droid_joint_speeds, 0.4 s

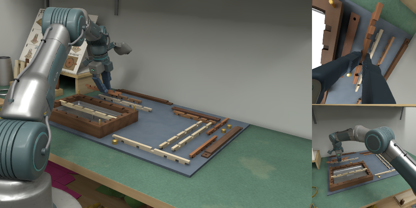R joints -29 51 55 -9 59 119, 730 344 77, 28 1 -96, 96 4 28, 9. Torso joints 78. Base. Camera -363 -600 506, 80 51 -32, 55 -83 6

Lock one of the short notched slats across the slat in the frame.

[0.01, -0.46, 0.70, 0.40, -0.35, -1.49, 1.00, 0.000, 0.000, 0.000, 0.000]
